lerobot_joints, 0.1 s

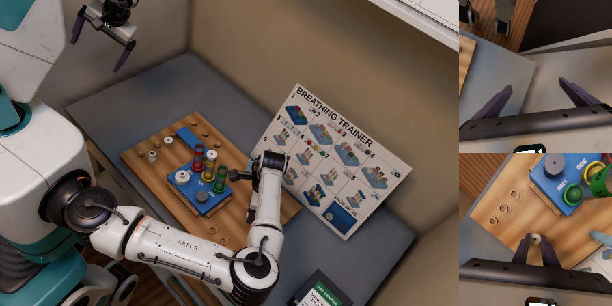R joints 92 78 -101 102 -91 81 -89, 413 -437 51, 0 0 -100, 92 39 0, 28. L joints 139 8 -137 82 -47 95 -116, 455 194 271, -12 44 -89, -30 84 45, 128. Torso joints 333. Base. Camera -121 -554 993, 57 25 -78, 55 -82 14
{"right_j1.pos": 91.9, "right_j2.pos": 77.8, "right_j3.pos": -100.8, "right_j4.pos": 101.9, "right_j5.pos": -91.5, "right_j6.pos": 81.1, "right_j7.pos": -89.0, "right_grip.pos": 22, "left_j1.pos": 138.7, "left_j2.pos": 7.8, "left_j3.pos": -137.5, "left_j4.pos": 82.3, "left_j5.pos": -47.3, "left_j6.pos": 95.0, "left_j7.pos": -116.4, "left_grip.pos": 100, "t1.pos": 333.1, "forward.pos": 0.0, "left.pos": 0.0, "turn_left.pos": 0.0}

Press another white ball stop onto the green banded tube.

{"right_j1.pos": 94.6, "right_j2.pos": 78.3, "right_j3.pos": -98.3, "right_j4.pos": 102.4, "right_j5.pos": -89.9, "right_j6.pos": 86.1, "right_j7.pos": -89.1, "right_grip.pos": 12, "left_j1.pos": 138.7, "left_j2.pos": 7.8, "left_j3.pos": -137.5, "left_j4.pos": 82.3, "left_j5.pos": -47.3, "left_j6.pos": 95.0, "left_j7.pos": -116.4, "left_grip.pos": 100, "t1.pos": 333.2, "forward.pos": 0.0, "left.pos": 0.0, "turn_left.pos": 0.0}
